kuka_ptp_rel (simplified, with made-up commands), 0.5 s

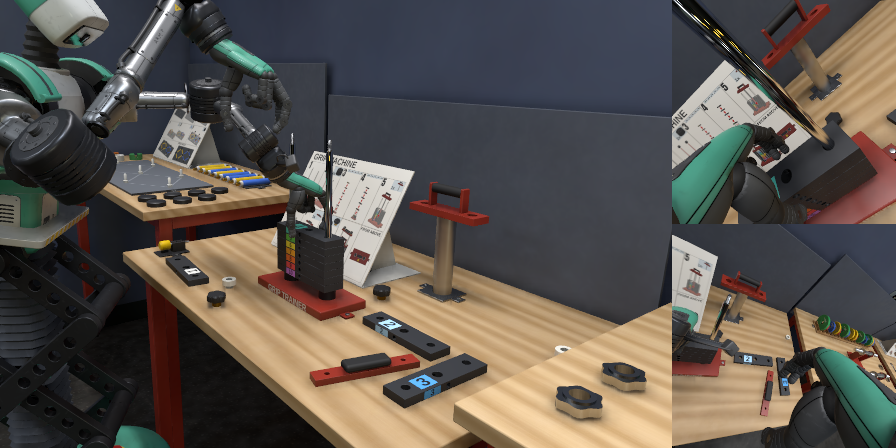R joints 79 53 -33 120 66 -111 46, 464 -223 401, -1 -1 -100, 100 0 -1, 64, tips 15 7 124, 23 87 126, 6 87 126, -10 40 66, -21 39 60. L joints 100 11 -103 84 55 -89 104, 572 0 158, 3 6 -100, -88 -47 -5, 65, tips 15 -7 125, 24 -87 125, 7 -86 126, -10 -40 66, -21 -39 60. Torso joints 235. Base. Camera 503 -1197 483, 10 96 -25, 99 -10 2

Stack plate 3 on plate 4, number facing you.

R: PTP_REL {A1 0.00, A2 -0.04, A3 -0.06, A4 0.01, A5 -0.04, A6 -0.01, A7 0.04}
R: GRIP(64.6)
L: PTP_REL {A1 3.89, A2 -1.63, A3 3.61, A4 7.11, A5 3.87, A6 -7.48, A7 3.49}
